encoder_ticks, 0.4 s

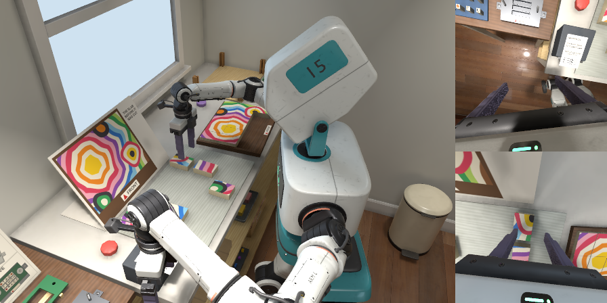R joints 89 57 -78 92 -90 102 55, 484 -342 927, -1 0 -100, -34 -94 1, 72. L joints 132 61 -110 100 -68 104 -142, 419 341 1052, 0 0 -100, 0 -100 0, 128. Torso joints 302. Base. Camera 244 796 1805, 5 -79 -61, -100 -7 1
3065,2702,1157,3096,1027,3206,2669,72,3546,2742,801,3181,1276,3230,431,128,302,0,0,2048

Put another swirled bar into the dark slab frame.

3059,2654,1153,3063,1015,3193,2684,72,3546,2743,801,3181,1277,3230,431,128,302,0,0,2048
